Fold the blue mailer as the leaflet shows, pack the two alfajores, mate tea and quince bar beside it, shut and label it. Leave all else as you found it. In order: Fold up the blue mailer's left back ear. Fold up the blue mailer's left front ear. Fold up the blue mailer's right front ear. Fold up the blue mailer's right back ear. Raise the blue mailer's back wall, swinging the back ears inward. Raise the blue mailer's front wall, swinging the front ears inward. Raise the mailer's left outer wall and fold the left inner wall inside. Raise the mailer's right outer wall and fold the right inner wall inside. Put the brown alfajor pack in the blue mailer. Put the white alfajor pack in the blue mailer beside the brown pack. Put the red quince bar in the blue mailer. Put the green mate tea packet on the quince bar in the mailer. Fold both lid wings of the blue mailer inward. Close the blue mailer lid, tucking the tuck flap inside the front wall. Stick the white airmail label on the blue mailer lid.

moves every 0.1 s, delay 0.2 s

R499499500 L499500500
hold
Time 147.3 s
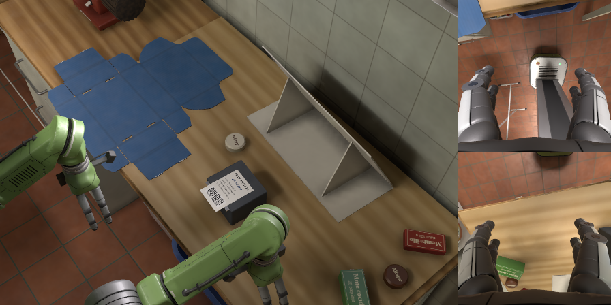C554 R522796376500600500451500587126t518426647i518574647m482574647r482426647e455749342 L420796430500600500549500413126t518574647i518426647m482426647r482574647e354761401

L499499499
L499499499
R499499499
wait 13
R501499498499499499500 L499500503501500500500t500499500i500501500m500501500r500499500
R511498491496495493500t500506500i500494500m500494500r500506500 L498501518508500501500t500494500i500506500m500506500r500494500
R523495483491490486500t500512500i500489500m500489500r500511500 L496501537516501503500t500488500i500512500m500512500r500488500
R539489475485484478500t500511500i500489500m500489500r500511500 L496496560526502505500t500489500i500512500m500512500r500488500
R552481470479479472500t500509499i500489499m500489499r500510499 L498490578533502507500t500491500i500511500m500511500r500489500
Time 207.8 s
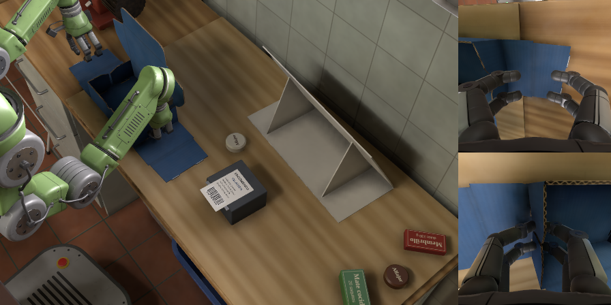C554 R452816500486597520439476576000t518496641i518511640m482510639r482496636e417773427 L395809567513598483439522576040t519530633i518474629m482474629r482526629e350758511

L497523507
L501520500
L502519498
L504512496501500500500
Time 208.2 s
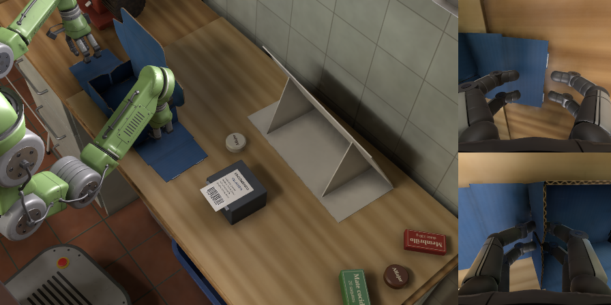C554 R452816500486597520439476576000t518496641i518511640m482510639r482496636e417773427 L393820572513598483439522576045t519531631i518469631m482469630r482531631e349762515

Re500502500 L505505494e500509494
L506501493
L506500493
L505499495
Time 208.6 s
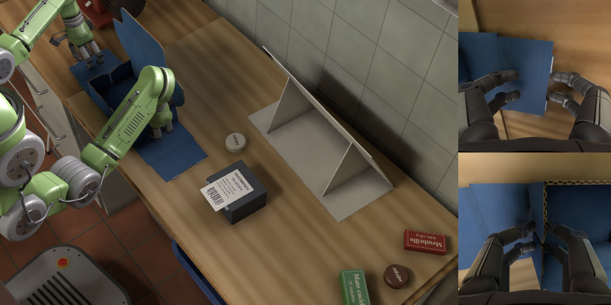C554 R452816500486597520439476576000t518497641i518511640m482510639r482496636e417773427 L394823570513598484439521576046t519531631i518469631m482469630r482531631e349764513

hold
Li500504499m500503499r500496499
Lt500493499i500506498m500506498r500493498
L502499497
L503492496t500494499
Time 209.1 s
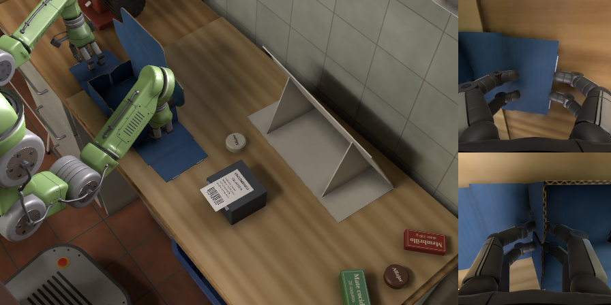C554 R452816500486597520439476576000t518497641i518511640m482510639r482496636e417773427 L395823570513598484439521576048t519535632i518471630m482470630r482532631e350765512

L504484495
L507480493
L508480491i500499500m500499501r500496499
L510481489t500496499i500498501m500498501r500497499
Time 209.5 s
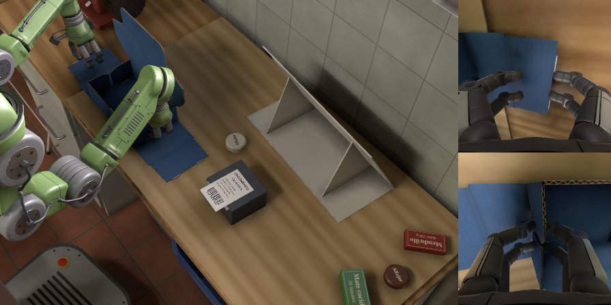C554 R452816500486597520439476576000t518497641i518511640m482510639r482495636e417773427 L395818569513598484439521576043t519534632i518475629m482475629r482531631e350763512

L511484487t500497500i500497501m500497501r500498500
L513486484m500497501
L514489483t500498500r500498501
L515492481i500498500
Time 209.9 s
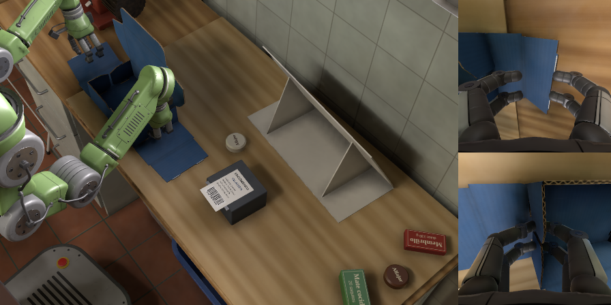C554 R452816500486597520439476576000t518497641i518511640m482510639r482496636e417773427 L397811566513598485438520576044t519534632i518473630m482473629r482532630e350760510

L513495484i500499500r500498500
L501495499t500497500r500498500
L488495515i500501500m500501500r500498500
L481504525r500498500
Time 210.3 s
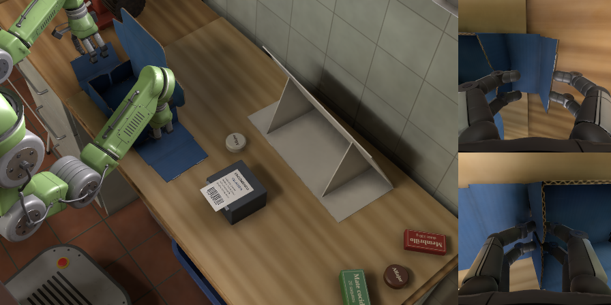C554 R452816500486597520439476576000t518497641i518511640m482510639r482496636e417773427 L402806560513598485439520576046t519534632i518471630m482471630r482531630e352758507

L479516526t500498499i500498501m500498501r500501501
L483527521i500497501
L490531514t500500499
L496533506
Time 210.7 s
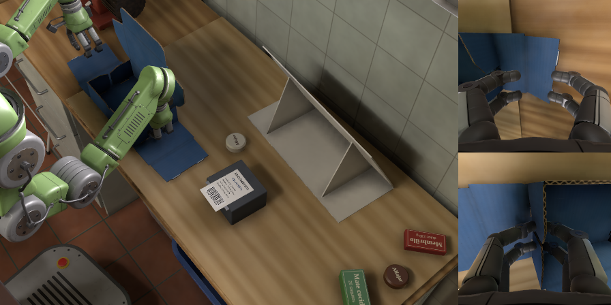C554 R452816500486597520439476576000t518497641i518511640m482510639r482496636e417773427 L395809570513598483439522576044t519531631i518471630m482471631r482530630e350759514

L500531500
L506519492
L511506487
L508501490
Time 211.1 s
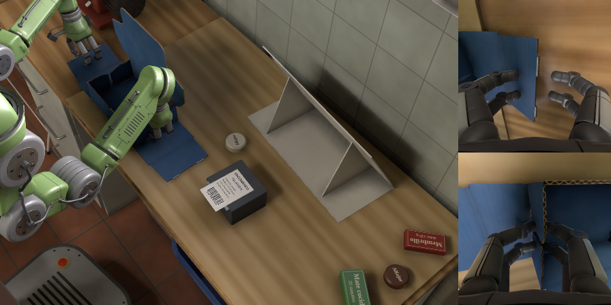C554 R452816500486597520439476576000t518497641i518511640m482510639r482496636e417773427 L393821572513598483439521576046t519531631i518469631m482470631r482531631e349763515

hold
L501500499
hold
L501499499
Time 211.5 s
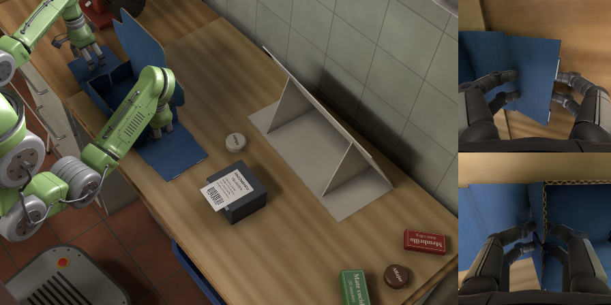C554 R452816500486597520439475576000t518497641i518511640m482510639r482496636e417773427 L396823569513598484439521576046t519531631i518469631m482470631r482531631e350765512

L504496495
L507492489
L507485489
L507478490
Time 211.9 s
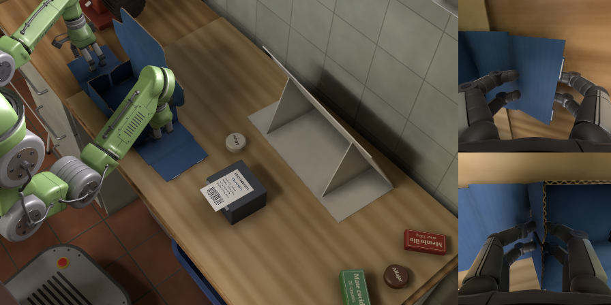C554 R452816500486597520439476576000t518497641i518511640m482510639r482496636e417773427 L397822567513598484439521576046t519531631i518469631m482470631r482531631e350764511

L509473490e503490496
L511470487e504490496
Re500505500 L514470484499500500500
L515472482498500499500r500499499
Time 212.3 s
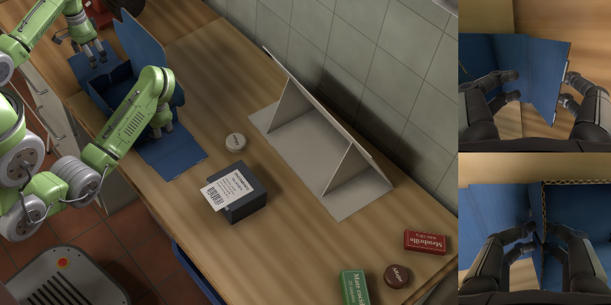C554 R452816500486597520439476576000t518497641i518511640m482510639r482496636e417773427 L400812562513598484438521576046t519531631i518469631m482470631r482531631e350762509

L517474480498500499500t500499500
L518476478498500499500
L520481476497500498500t500498499
L522486475496500497500
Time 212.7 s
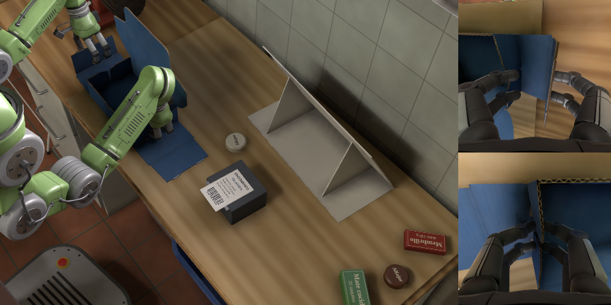C554 R452816500486597520439476576000t518497641i518511640m482509638r482495637e417773427 L406800554515597483439523576047t519532631i518469631m482470631r482532631e352756506

L523490473495500497500
L523493472495500496500
L523501472494500496500
L522508473494500496500t499498500
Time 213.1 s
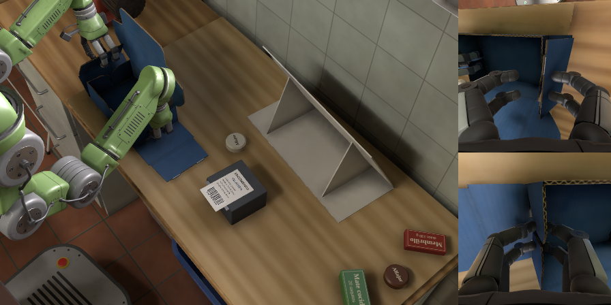C554 R452816500486597520439476576000t518497641i518512640m482510638r482495637e417773427 L416794543519596478440529574046t519531630i518469631m482470631r482531630e354752502

L521514474494500496500
L519516477495500496500r500500501
L512512486497500497500t500501500
L503503496t500501501
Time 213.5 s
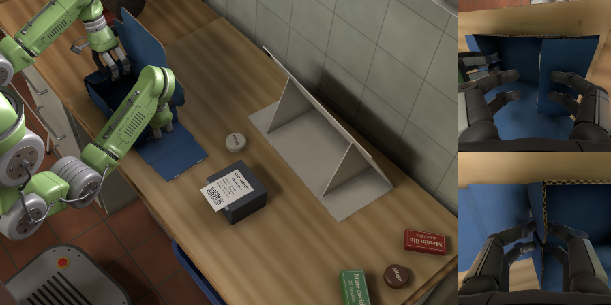C554 R452816500486597520439476576000t518497641i518512640m482510638r482495637e417773427 L425797532524592470441538571044t518529630i518469631m482470631r482531630e355754499

L493487509498500498500t500501501
L483474521497500498500
L476472531497500498500t501501500
L472481535497500498500t501500500
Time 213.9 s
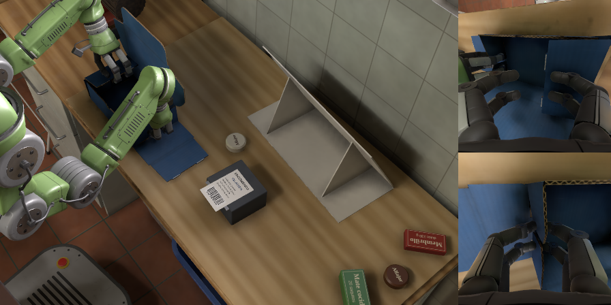C554 R452816500486597520439475576000t518498641i518512640m482510638r482495637e417773427 L424793534527591467443542570046t518531631i518469631m482470631r482531631e355752500

L470489538497500497500
L469496538496500497500
L469503539496500497500
L469508539495500496500e491498528
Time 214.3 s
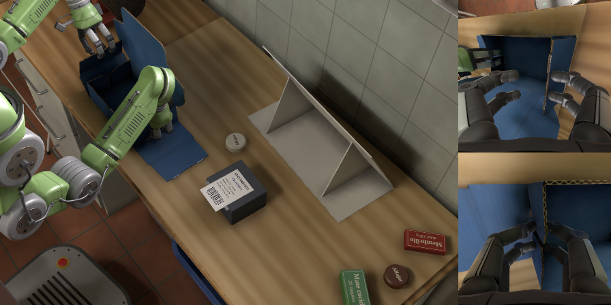C554 R452816500486597520439476576000t518498641i518512640m482510638r482495637e417773427 L413788547530588463444548568046t519531631i518469631m482470631r482531631e352747506

Re500504500 L471514537494500495500e491503530
L474521532494500495500
L482531522495500496500
L491537511497500497500
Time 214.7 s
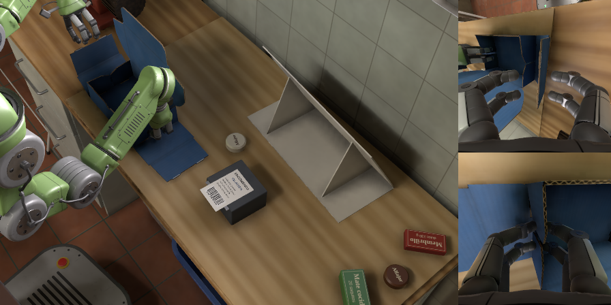C554 R452816500486597520439476576000t518498641i518512640m482510638r482495637e417773427 L400792563536582456448557564046t519531631i518469631m482470631r482531631e348745518

L498526503
hold
hold
hold
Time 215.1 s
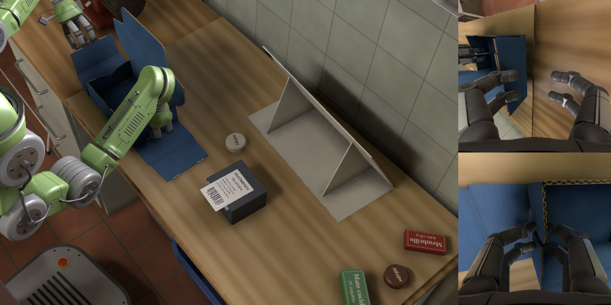C554 R452816500486597520439476576000t518498641i518512640m482510638r482495637e417773427 L396803568539578452451562561046t519531631i518469631m482470631r482531631e346751525

hold
hold
L501501499
hold
hold
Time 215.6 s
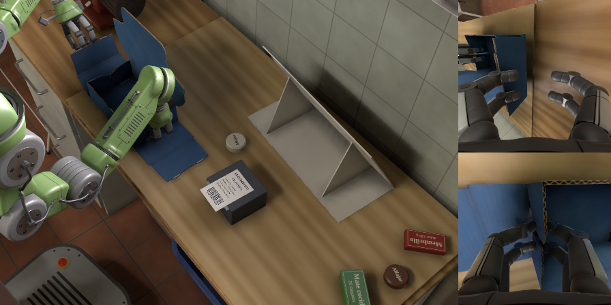C554 R452816500486597520439476576000t518498641i518512640m482510638r482495637e417773427 L396803567539579452451562561046t519531631i518469631m482470631r482531631e346751525

L501500499
hold
L501500499
hold
Lt500488502i500488500m500507504r500493504
Lt500481501i500487500
Lt500484501i500487501m500506504r500485494
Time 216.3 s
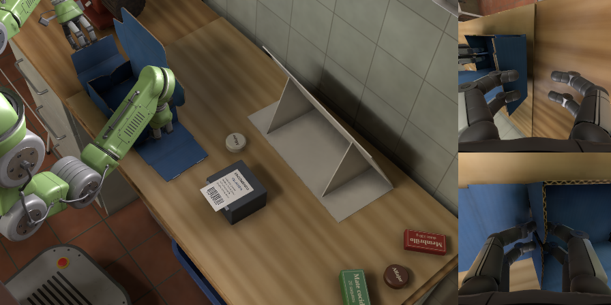C554 R452816500486597520439476576000t518498641i518512640m482510638r482495637e417773427 L396803567539579452451562561046t519531631i518469631m482470631r482531631e346751525

Lt500492501i500496504m500500504r500485494
Li500506505m500497504r500485493
Li500507505m500496504r500487492
Lt500500501i500507504m500495503r500487491
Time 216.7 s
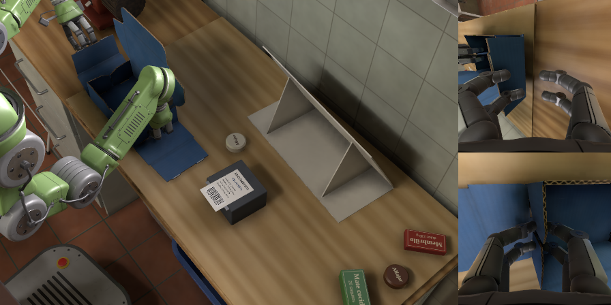C554 R452816500486597520439476576000t518498641i518512640m482510638r482495637e417773427 L396803567539579452451561561041t519513632i518456632m482475636r482517629e346752525

Lt500500502i500506505m500495504r500488491
Lt500501502i500506504m500495503r500489490
Lt500501502i500503503m500495503r500490489
Lt500501502i500495503m500495503r500491490
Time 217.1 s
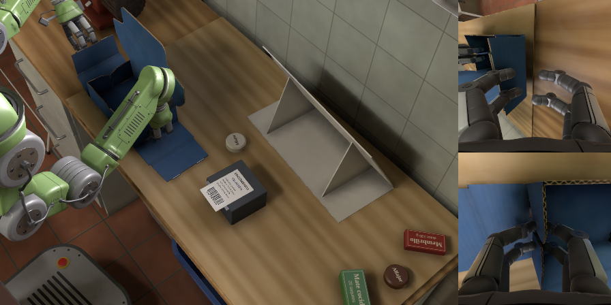C554 R452816500486597520439476576000t518498641i518512640m482510638r482495637e417773427 L396803567539579452451562561033t519513635i518464639m482468642r482500619e346751525

Li500492501m500495503r500492493
Lt500501502i500493499m500495503r500492494
Lm500496502r500492494
L501500499r500493494
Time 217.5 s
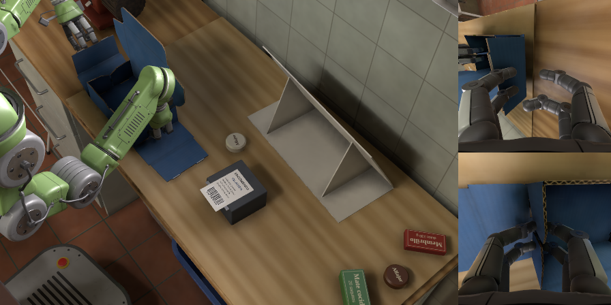C554 R452816500486597520439476576000t518498641i518512640m482510638r482495637e417773427 L396803567539579452451561561036t519514637i518462642m482463645r482491608e346752525

L507500489m500499500r500493493
L515500476
L520500469
L521501469m500499500r500498498
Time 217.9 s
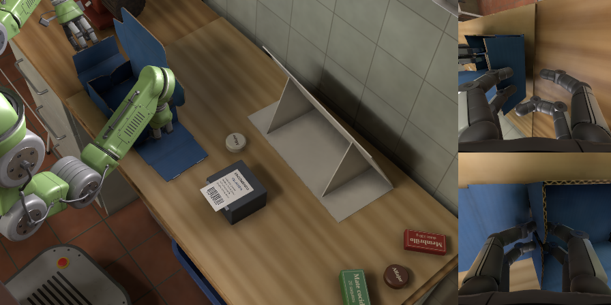C554 R452816500486597520439476576000t518498641i518512640m482510638r482495637e417773427 L398803564539579452450561561041t519515638i518458641m482459647r482481600e347753521

R498510497 L519504472500500501500m500498500
R498507498 L518508475502500502500m500497500
R498504498 L516509478503500503500
R498501498 L514509480504500504500m500499502
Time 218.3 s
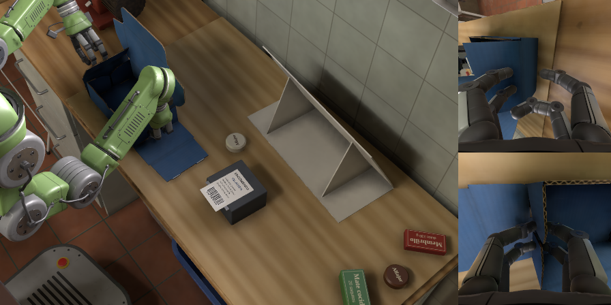C554 R452816500486597520439476576000t518498641i518512640m482510638r482495637e417773427 L405804553538579453450561562041t519515638i518458641m482459646r482479598e348755514

L513509483507500506500m500500502
R498502498 L510506486510500508500m500503502
L507504489512500510500m500507501
R498502498 L504503492513500511500m500509500
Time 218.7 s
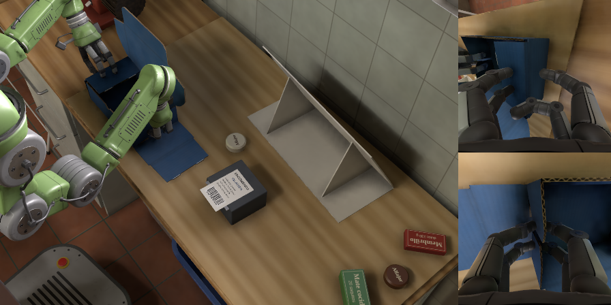C554 R452816500485597519439476576000t518497641i518512641m482509639r482494638e417773427 L412807545533586460446552566041t519515638i518458640m482456647r482478597e349760505

L503502495513501511500t499499498m500509499
L502502496513500511500t499499497m500507498
L501501496513500511500t499501497m500504497
L501500497512500511500t500501497m500500498
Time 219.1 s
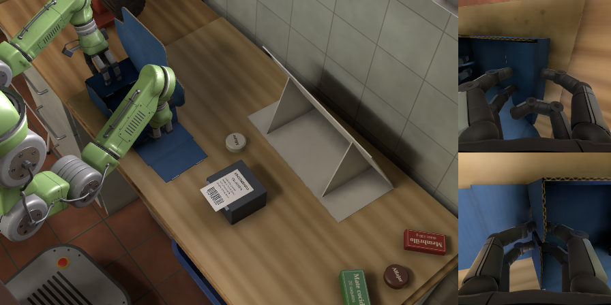C554 R451816500485597519439476576000t518497641i518512641m482509639r482494638e417772427 L414808543521594475441533573041t519515638i518458640m482461647r482478597e351761500

L501500498509500508500t500499496m500495498r500501501
Lt501495496m500491501
hold
hold
